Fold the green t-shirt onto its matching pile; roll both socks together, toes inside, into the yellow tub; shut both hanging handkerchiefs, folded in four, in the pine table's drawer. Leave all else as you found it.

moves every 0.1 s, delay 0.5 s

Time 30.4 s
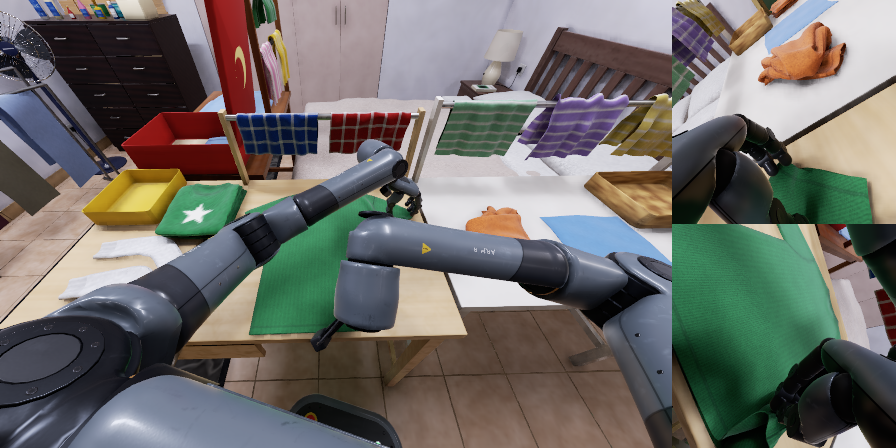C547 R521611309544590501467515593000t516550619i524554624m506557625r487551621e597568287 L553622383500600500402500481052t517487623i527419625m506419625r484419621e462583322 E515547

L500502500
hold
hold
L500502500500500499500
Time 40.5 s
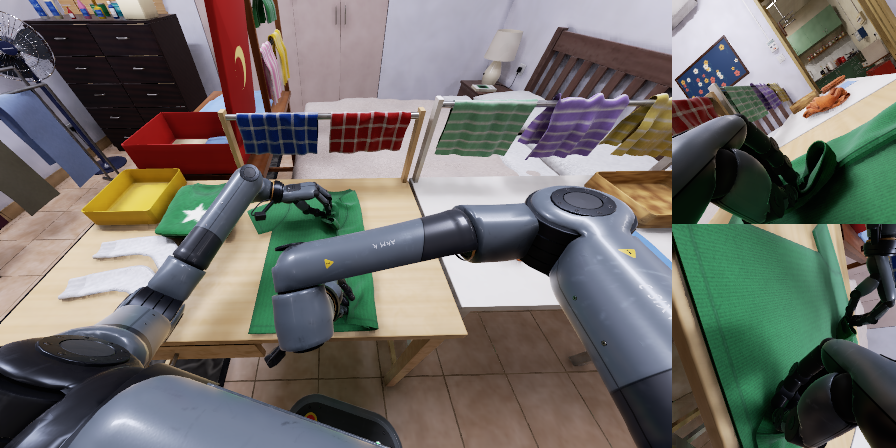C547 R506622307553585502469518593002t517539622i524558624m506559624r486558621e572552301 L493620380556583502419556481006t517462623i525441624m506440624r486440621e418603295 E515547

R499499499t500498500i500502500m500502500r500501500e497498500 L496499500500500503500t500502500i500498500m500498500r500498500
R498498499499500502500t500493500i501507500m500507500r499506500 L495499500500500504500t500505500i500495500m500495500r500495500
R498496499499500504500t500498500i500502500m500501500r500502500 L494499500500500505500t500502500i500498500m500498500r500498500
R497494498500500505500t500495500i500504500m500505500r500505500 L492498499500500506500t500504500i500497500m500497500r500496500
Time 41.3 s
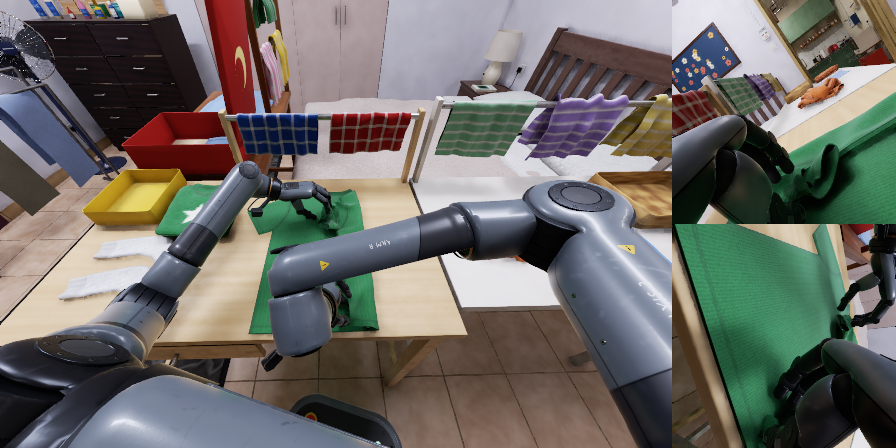C547 R504622306552585501469518593029t517524624i526570625m506570625r485570621e571550301 L489620380549587502414548481031t517477624i526429625m506429624r485429621e415601296 E515547

R495491499500501505500t500498500 L488498500499500507500t500502500i500498500m500498500r500498500
R495492498500500505500t500498500i500502500m500502500r500502500 L489498500499500506500
R496494499500500506500t500498500m500502500r500502500 L491498500500500506500t500502500i500498500m500498500r500498500
R497495499500500506500i500501500m500502500 L493499500500500506500m500499500
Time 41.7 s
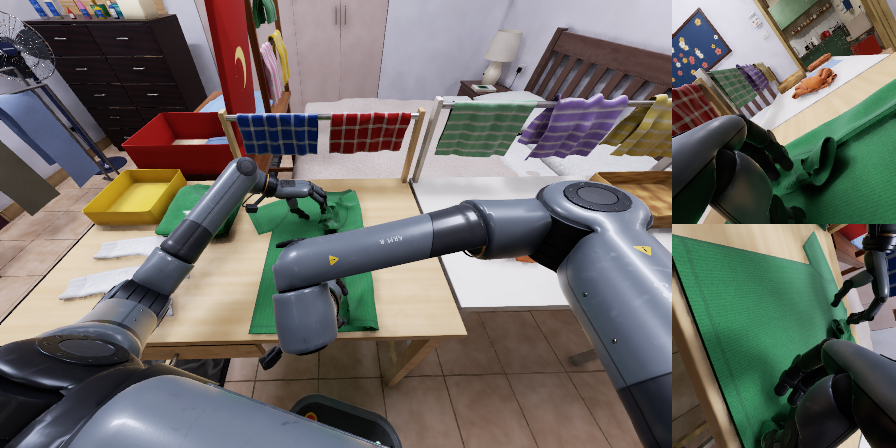C547 R502619306545590501467515593036t516520624i526573625m506573625r485574621e574550300 L485620380540591502410540481038t517481624i526426625m506426624r485426621e412598296 E515547

R499497500500500505500r500501500 L496499500500500506500
R499499500
hold
hold
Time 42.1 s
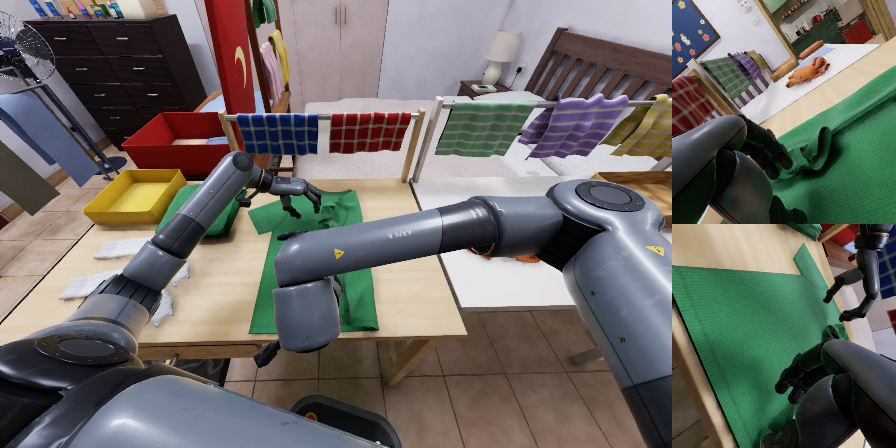C547 R500616305539592501467513594041t516518624i526576625m506575625r485576621e576549300 L480619380533595501407532481042t516482624i526424625m506424624r485424621e410595297 E515547

hold
R505495500499497504500
R511490501498494507500
R516487503499493508500
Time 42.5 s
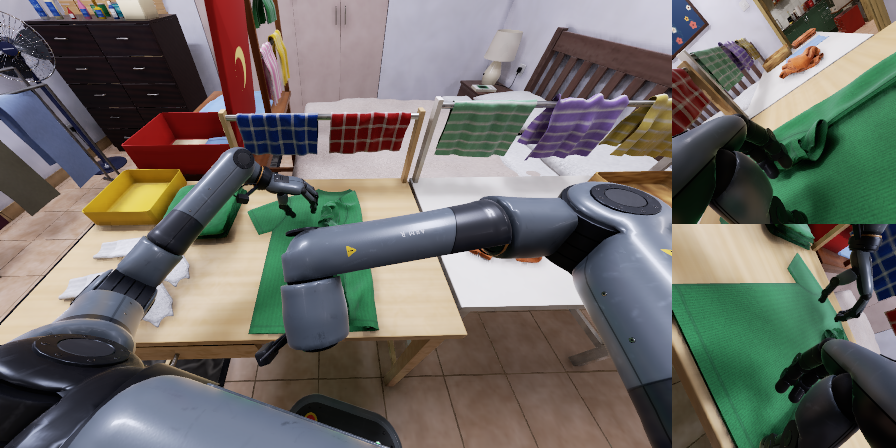C547 R499614305531595501466510593044t516517624i526577625m506577625r485577621e579549299 L477618380524597501405524481045t516484624i526422625m506423624r485422621e408593298 E515547

R517485504499493509500e542497479
R518484504498493509500e543498475
R519483505498494508500
R519483505499494508500
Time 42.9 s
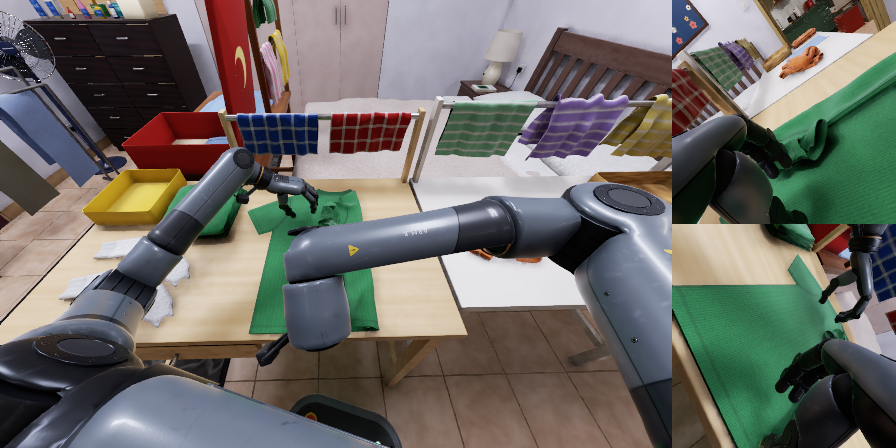C547 R499613305529596501464510593044t516517624i526577625m506577625r485577621e582549298 L477618380524597501405524481045t516484624i526422625m506423624r485422621e409593298 E515547

R518484505499494509500
R516487504498493509500
R512490503498494508500
R506494502499497504500
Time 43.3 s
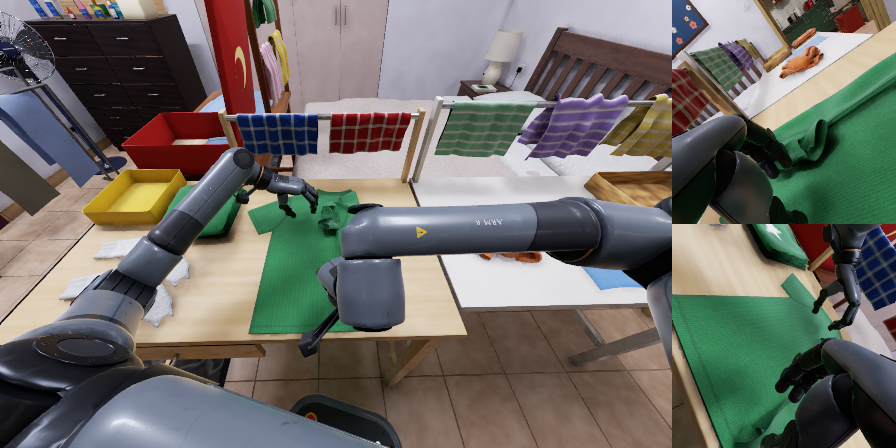C547 R506607307517599502453506588044t516517624i526577625m506578625r485577621e599547289 L477618380524597501405524481045t516484624i526422625m506423624r485422621e408593298 E515547

R502499501500499501500
hold
hold
R500500499
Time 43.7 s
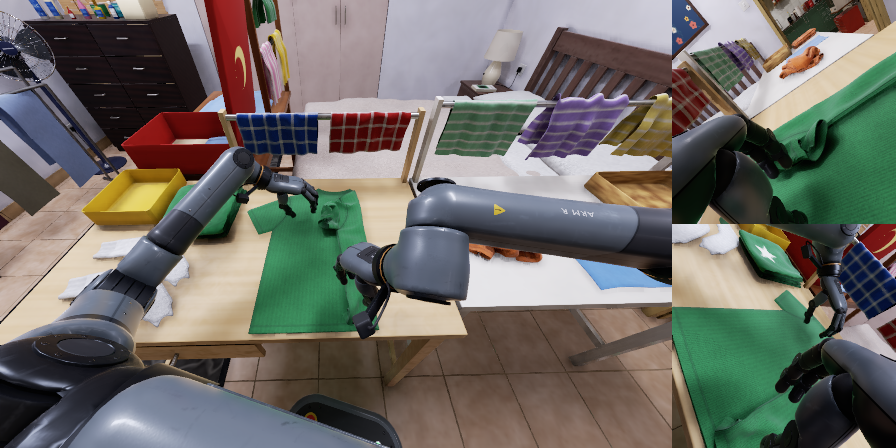C547 R513600308504600501444502583044t516517624i526577625m506578625r485577621e614545275 L477618380524597501405524481045t516484624i526422625m506423624r485422621e408593298 E515547

R499500498499500501500
R496500496497501503500
R492499492494502507500
R487498488491502511500e501504498
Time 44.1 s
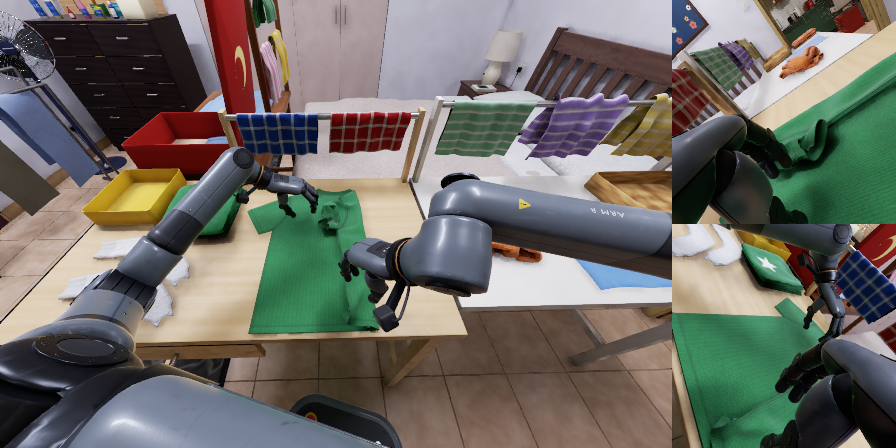C547 R515599309500600500441500581044t516517624i526577625m506578625r485577621e617545271 L477618380524597501405524481045t516484624i526422625m506423624r485422621e408593298 E515547

R484497484488504514500e502504497
R481494481484506517500e502506496
R478489480481507521500e505510493
R476483481478510524500e503512493
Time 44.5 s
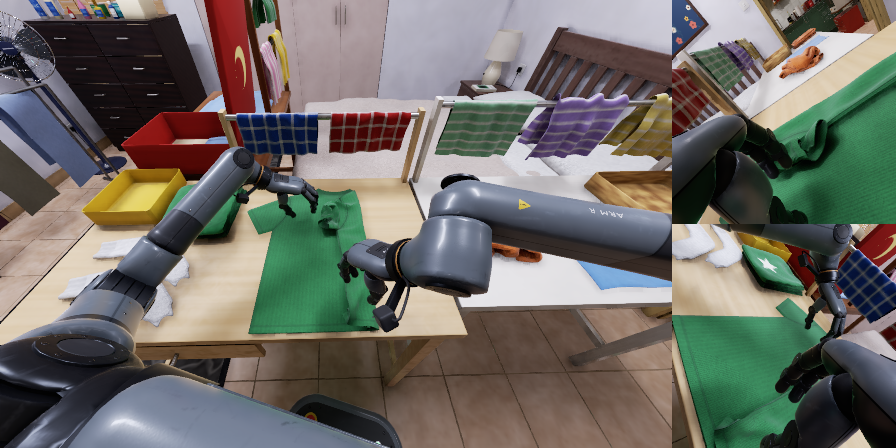C547 R514599308498600498442500581044t516517624i526577625m506578625r485577621e617545271 L477618380524597501405524481045t516484624i526422625m506423624r485422621e408593298 E515547

R475477483474512527500e504513492
R475470488471515529500e506513491
R479463497468518531500e504514490
R484458507465521534500e504515488
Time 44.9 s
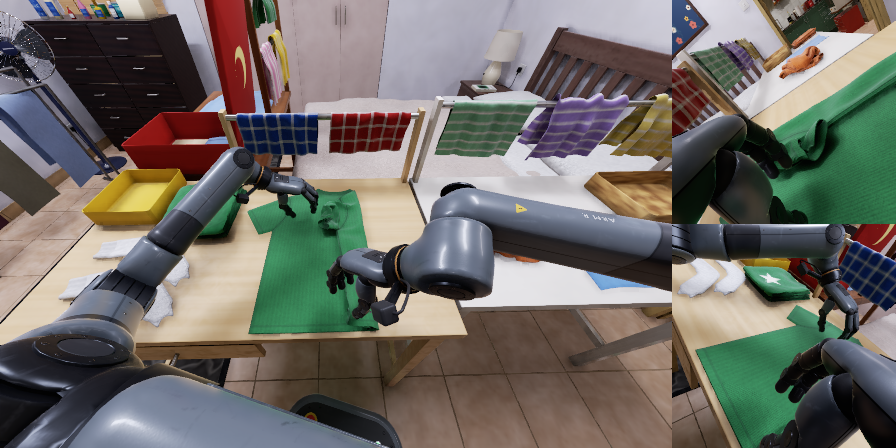C547 R506597301477596481446504584044t516517624i526577625m506578625r485577621e618548270 L477618380524597501405524481045t516484624i526422625m506423624r485422621e408593298 E515547

R492456521461524535500e505515487
R502458535458527536500e505516486
R514466550456531537500e506518484
R529478562454534537500e504518483
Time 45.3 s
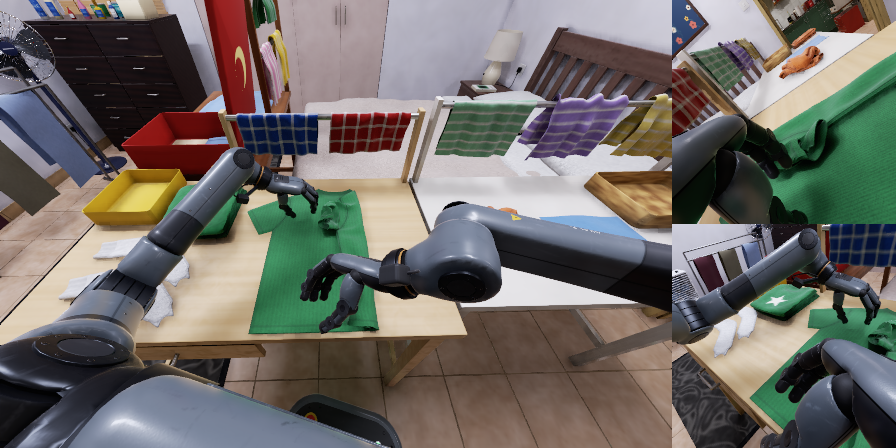C547 R496588293444572460456515588044t516517624i526577625m506578625r485577621e620553266 L477618380524597501405524481045t516484624i526422625m506423624r485422621e408593298 E515547

R543494569452536536500
R555511570452538535500
R561524565453538535500e502514486
R560530555456536534500e500515490
